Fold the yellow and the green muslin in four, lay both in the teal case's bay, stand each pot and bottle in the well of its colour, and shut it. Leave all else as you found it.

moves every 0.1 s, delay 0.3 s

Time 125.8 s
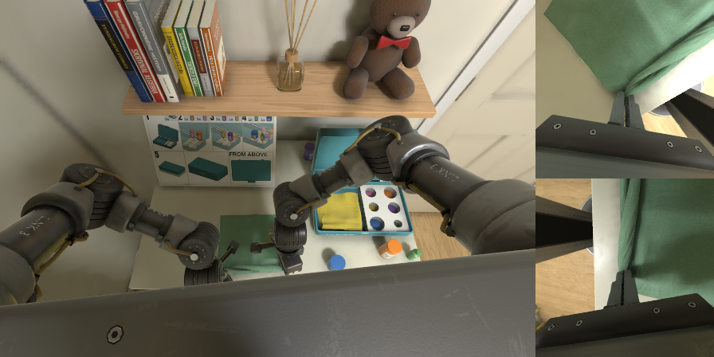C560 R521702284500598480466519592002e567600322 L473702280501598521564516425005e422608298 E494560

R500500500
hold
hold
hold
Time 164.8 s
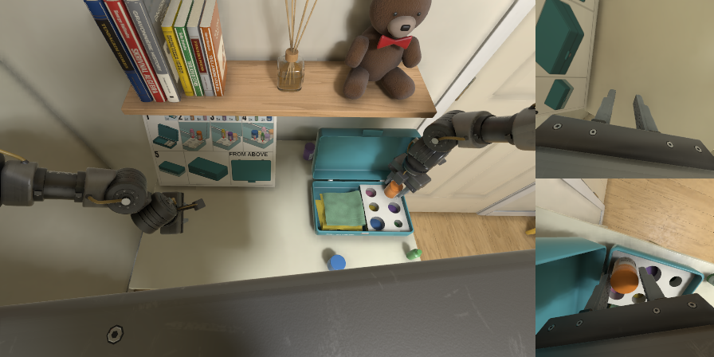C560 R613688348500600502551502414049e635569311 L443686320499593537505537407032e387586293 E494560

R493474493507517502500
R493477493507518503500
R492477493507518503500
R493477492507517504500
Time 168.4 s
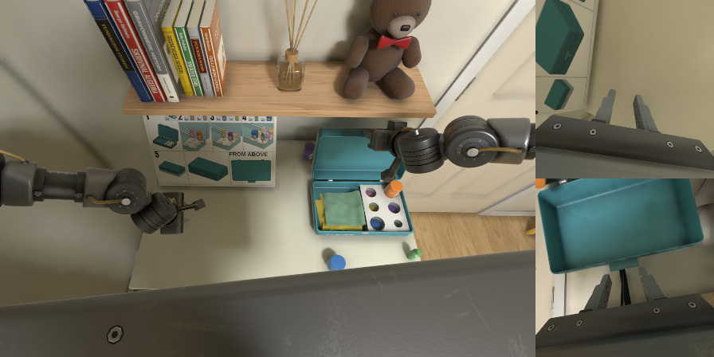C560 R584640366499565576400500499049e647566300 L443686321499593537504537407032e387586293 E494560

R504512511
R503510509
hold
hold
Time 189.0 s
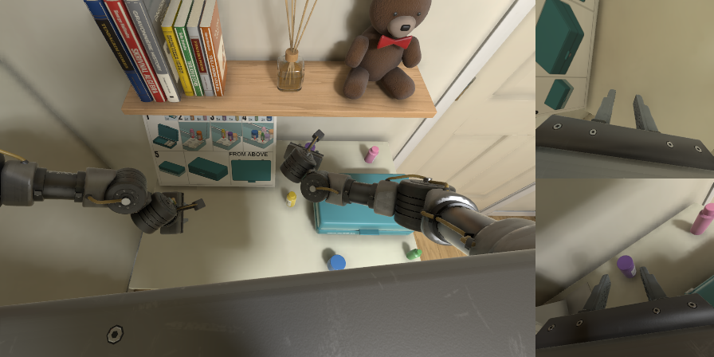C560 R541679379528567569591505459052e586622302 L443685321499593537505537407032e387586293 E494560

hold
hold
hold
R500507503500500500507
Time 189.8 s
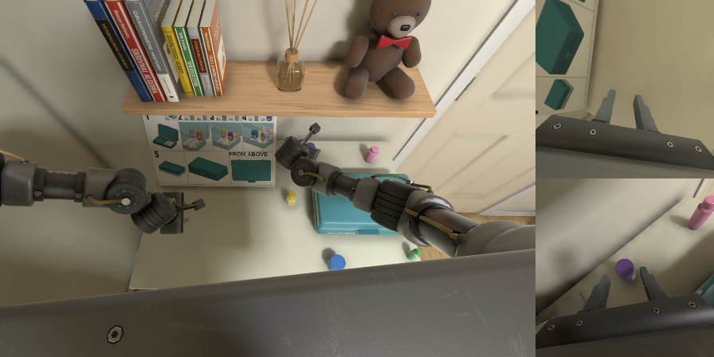C560 R542685385535571562587500451052e576623301 L443685321499593537505537407032e387586293 E494560

R506512510
R503507506
hold
hold
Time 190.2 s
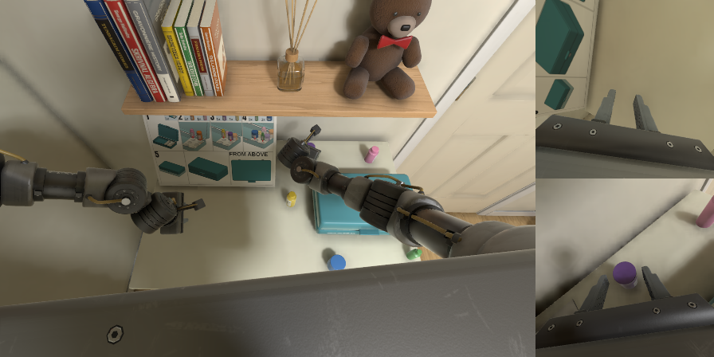C560 R545691389535571562587500451059e571623302 L443685321499593537505537407032e387586293 E494560

R501500499
hold
hold
R500500500500500500473
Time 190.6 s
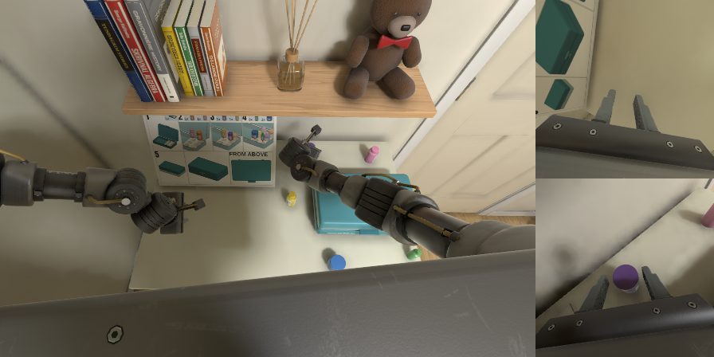C560 R545693391535571562587500451059e570623302 L443685321499593537505537407032e387586293 E494560

hold
hold
R500499500
hold
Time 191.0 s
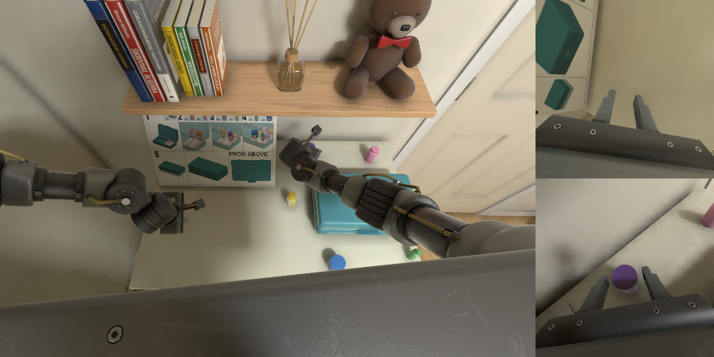C560 R545693391535571562587500451048e570623302 L443685321499593537505537407032e387586293 E494560

hold
R500500500500500500492
hold
hold
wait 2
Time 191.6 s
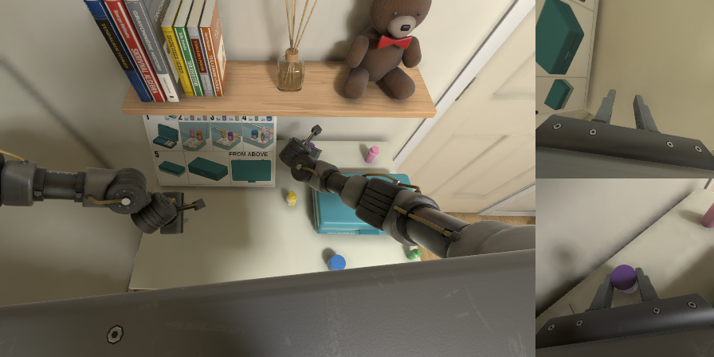C560 R545693391535571562587500451038e570623302 L443685321499593537505537407032e387586293 E494560

R498487496
R495473491e521498501
R492461486e527495504
R490454483500499500500
R486454477499496500500
R482458471499494500500
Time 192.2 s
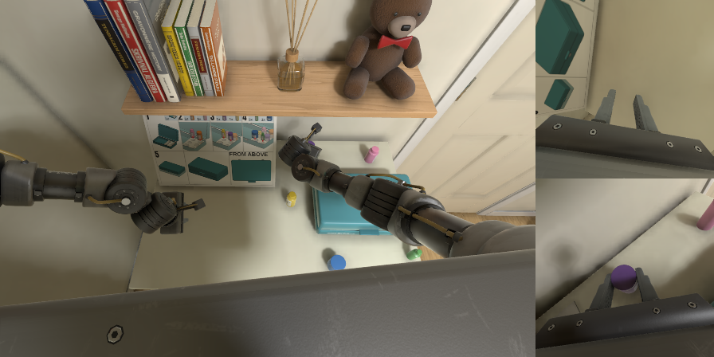C560 R544688389534571562587500451038e574623302 L443686321500593537505537407032e387586293 E494560

R477470463499491500500
R473483457499489500500
R470493452499488500500
R470498452499488500500
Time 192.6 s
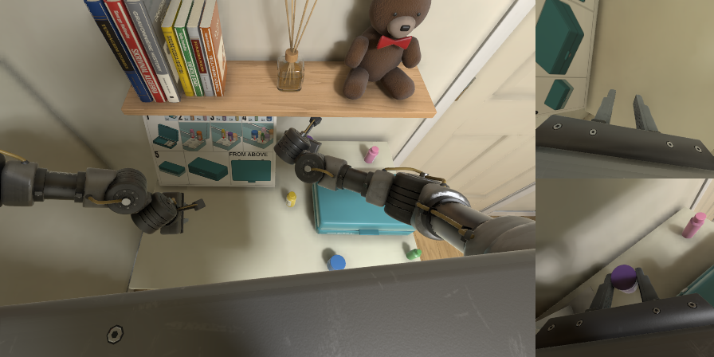C560 R539669379531571563590500456038e585619305 L443686321500593537505537407032e387586293 E494560

R469500451499487500500
R469501451500487500500
R469504451500487500500
R471508453500488500500
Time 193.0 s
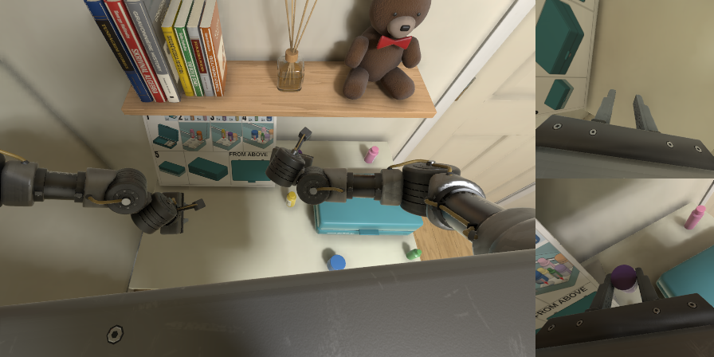C560 R526665358518572567596500473038e589613311 L443686321499593537505537407032e387586293 E494560

R474521459501490500500
R479535467501491500500
R484545476501493500500
R490545483500496500500
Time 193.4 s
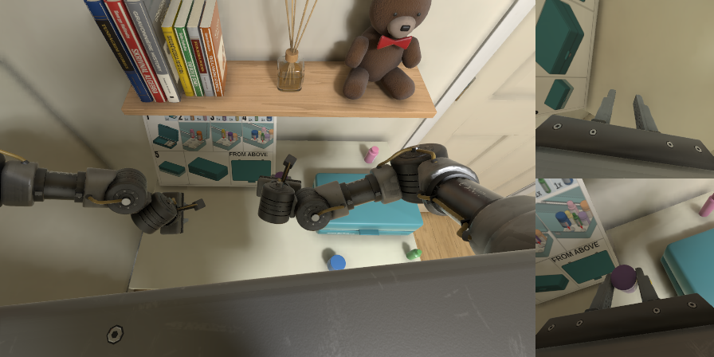C560 R515667339507572569599500489038e584609315 L443686321499593537505537407032e387586293 E494560

R494536488500497500500
R496524492
R497512496
hold
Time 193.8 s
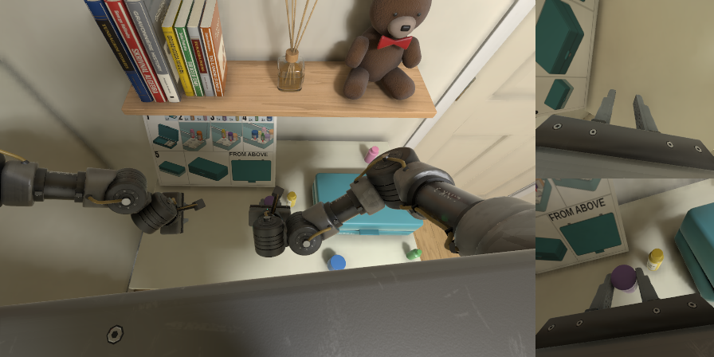C560 R508685328501571571600500499038e573615310 L443686321499593537505537407032e387586293 E494560

hold
hold
hold
R501502500
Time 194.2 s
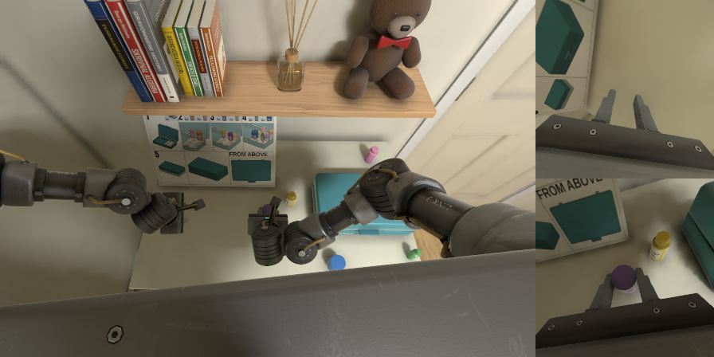C560 R507690326500571571600500501038e572617309 L443686321499593537505537407032e387586293 E494560

R500505500
R500506500
R500505500
R500505500
R500505500
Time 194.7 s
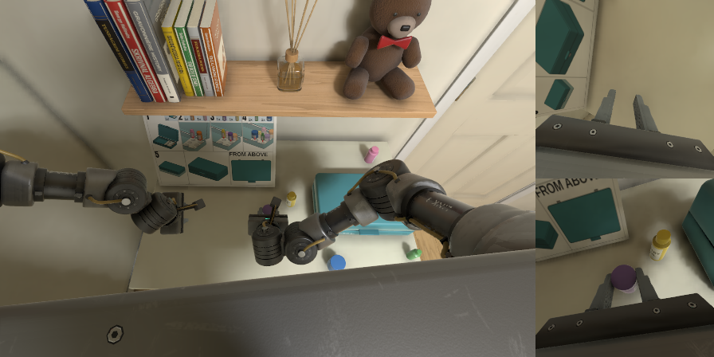C560 R507692326500571571600500501038e572618308 L443686321499593537505537407032e387586293 E494560

R500504500
R500500500
hold
hold
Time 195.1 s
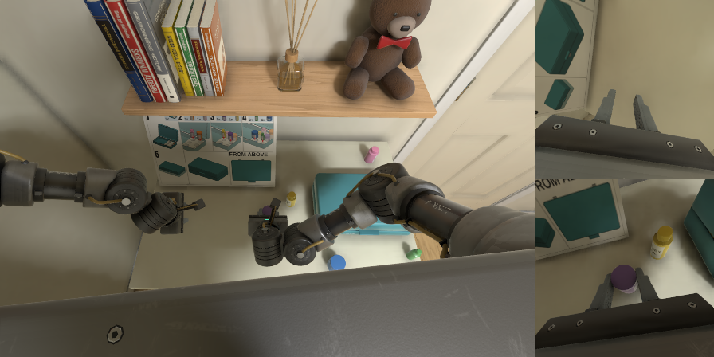C560 R507693327500571571600500500038e571618307 L443686321499593537505537407032e387586293 E494560

hold
hold
hold
R500500500500500500521
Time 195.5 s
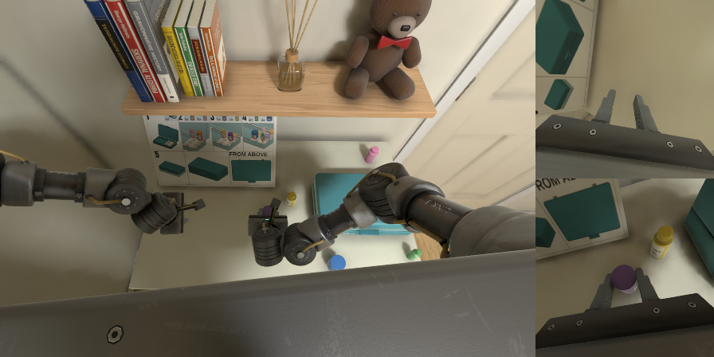C560 R507693327499571571600500501038e571618307 L443686321499593537505537407032e387586293 E494560

hold
hold
hold
hold
hold
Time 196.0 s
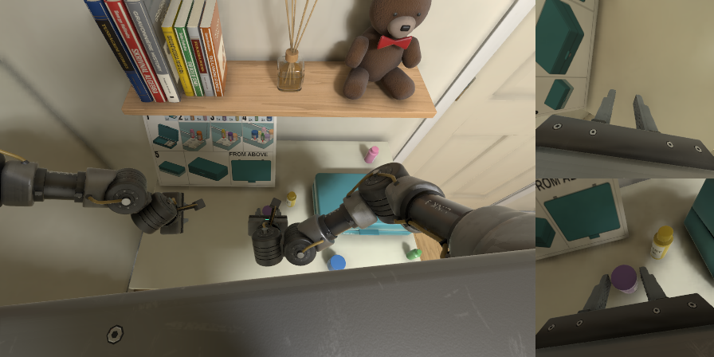C560 R507693327499571571600500501058e571618307 L443686321499593537505537407032e387586293 E494560

R501488499
R501476502500499501500
R504472515498498503500
R508476528497497505500
R512483540496496507500
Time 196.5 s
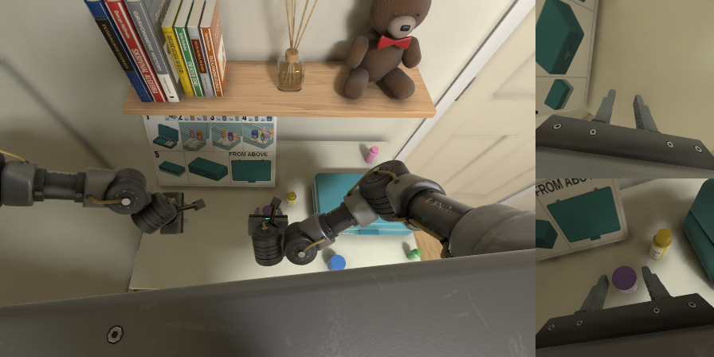C560 R508688327499571571600501501059e572616310 L443686321500593537505537407032e387586293 E494560

R514490546496495509500
R519494547497495510500e547514468
R524494545498495510500e540506476
R533494538498497509500e539497484
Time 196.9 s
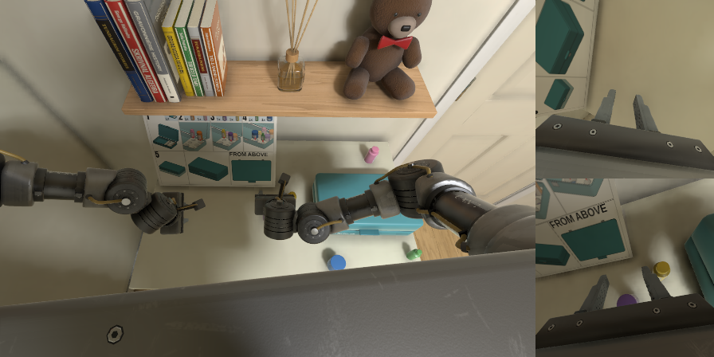C560 R511681339490574567600508505059e586616309 L443686321500593537505537407032e387586293 E494560

R541496530499499509500e540491488
R546496522500501509500e541487489
R550497516501502509500e541485487
R551496514501502509500e539483487
